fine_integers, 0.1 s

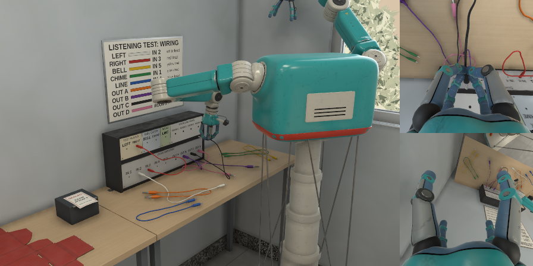R 480 -90 1488, 14 10 -98, -17 98 7, 126, tips 0 -73 123, 72 0 123, 0 72 123, -72 0 123. L 348 320 943, 14 8 -99, -98 16 -12, 6, tips 0 6 120, 7 0 121, 0 -13 123, -14 0 123. Base. Camera -1316 776 1485, 93 -23 -29, -24 -97 -1
48009,-8976,148752,-2397,29771,1289,12610,0,-7257,12321,7237,0,12328,0,7240,12327,-7238,0,12328,34768,32046,94268,-19431,22710,-468,648,0,645,12023,702,0,12083,0,-1343,12312,-1449,0,12310,0,0,0

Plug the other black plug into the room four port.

48023,-8996,148746,-2397,29774,1295,12610,0,-7253,12323,7235,0,12329,0,7235,12329,-7235,0,12329,37020,27037,96768,-19433,22906,-369,0,0,-853,11023,-1598,0,10283,0,1555,10208,1451,0,10209,-22,4,5
